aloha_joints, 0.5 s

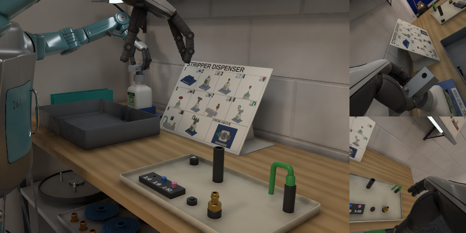R joints 122 61 -75 112 83 -94 50, 502 -281 334, 0 0 -100, 100 0 0, 96, tips 15 -12 123, 21 106 124, 4 106 125. L joints 100 78 -62 48 105 -91 -59, 470 626 226, 0 -1 -100, -85 53 -1, 28, tips 15 -25 124, 23 -69 125, 6 -68 125. Torso joints 229. Base. Camera 470 -975 381, 10 97 -23, 100 -10 1
[1.740, 1.357, -1.085, 0.845, 1.831, -1.589, -1.024, 0.29, 0.015, -0.025, 0.124, 0.023, -0.069, 0.125, 0.006, -0.068, 0.125, 2.136, 1.062, -1.303, 1.958, 1.455, -1.643, 0.873, 1.00, 0.015, -0.012, 0.123, 0.021, 0.106, 0.124, 0.004, 0.106, 0.125, 0.229, 0.000, 0.000, 0.000]

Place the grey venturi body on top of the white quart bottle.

[1.839, 1.337, -1.191, 0.799, 1.856, -1.613, -1.070, 0.33, 0.015, -0.024, 0.124, 0.023, -0.071, 0.125, 0.006, -0.069, 0.125, 2.138, 1.061, -1.302, 1.956, 1.457, -1.645, 0.873, 1.00, 0.015, -0.012, 0.123, 0.021, 0.106, 0.124, 0.004, 0.106, 0.125, 0.228, 0.000, 0.000, 0.000]
